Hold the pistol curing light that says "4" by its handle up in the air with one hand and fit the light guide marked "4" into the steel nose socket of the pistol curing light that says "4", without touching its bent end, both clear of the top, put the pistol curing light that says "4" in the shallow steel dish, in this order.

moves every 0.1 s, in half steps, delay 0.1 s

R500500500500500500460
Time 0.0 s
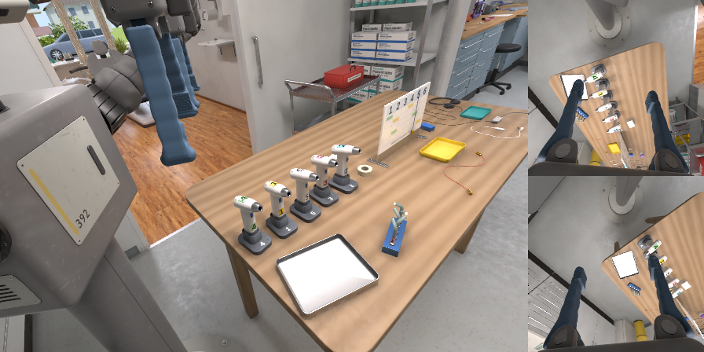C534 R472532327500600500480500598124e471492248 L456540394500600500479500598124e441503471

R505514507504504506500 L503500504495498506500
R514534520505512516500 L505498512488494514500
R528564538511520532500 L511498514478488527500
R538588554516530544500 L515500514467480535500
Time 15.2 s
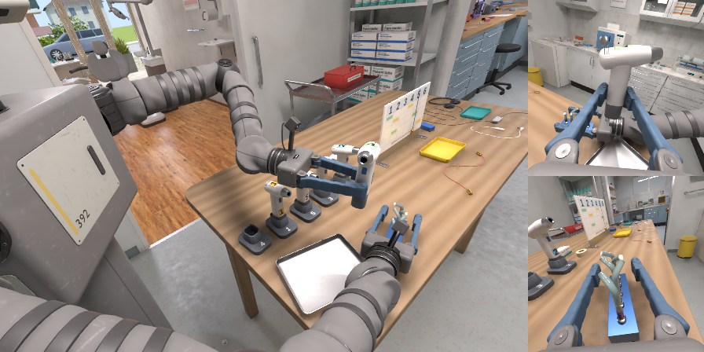C534 R575624377556510582582500443060e489576271 L542578353586506450450497413032e465544461

R500500500500500500460
R500500500500500500460
R500500500500500500460
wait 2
R500500500500500500460
R500500500500500500479
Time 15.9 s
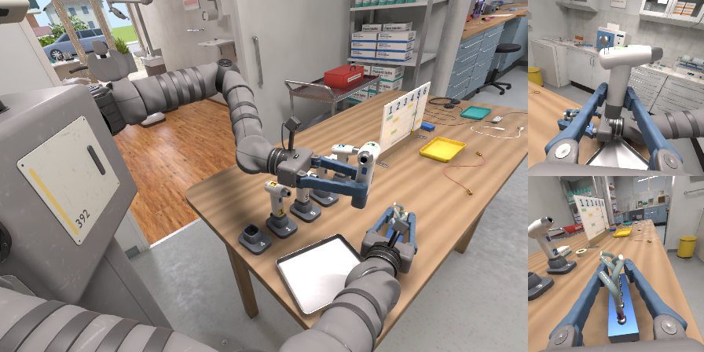C534 R575624377556510582582500443021e489576271 L542578353586506450450497413032e465544461

hold
hold
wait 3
R500488500 L493500501494498504500
R500478500 L487500505488494507500
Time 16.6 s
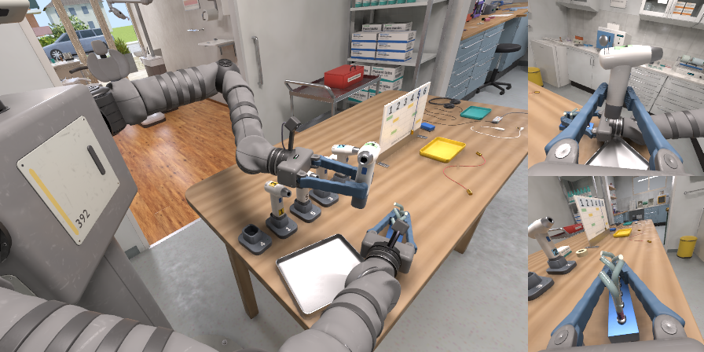C534 R575624377556510582582500443006e489576271 L542578353586506450450497413032e465544461

R500474500 L478500509481490511500
R500480500 L473500509477488515500
L471502508474488516500
R502494501 L473504509471488517500
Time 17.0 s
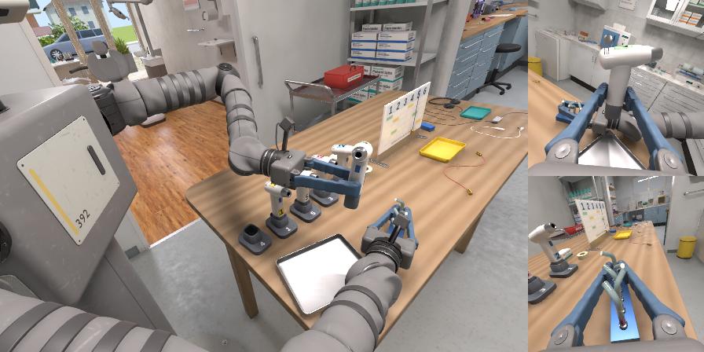C534 R575620377557510582582500443006e489574269 L538578355588507454455484412032e464547462

R508498511 L475506510472488515500
R514498520 L478504509472486515500
R518494527 L483504507474486516500
R518488527 L484506505473486518500e501524494
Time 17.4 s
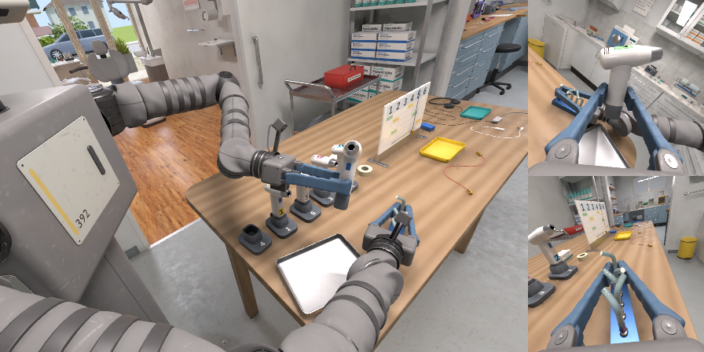C534 R577620379556510582582500443006e490574271 L534579356591509459465465413032e463553463

R514476518 L488506505473488518500
R506462510 L489506504471488517500
R504432502 L492508503471488517500
R499404497 L494508504472486515500
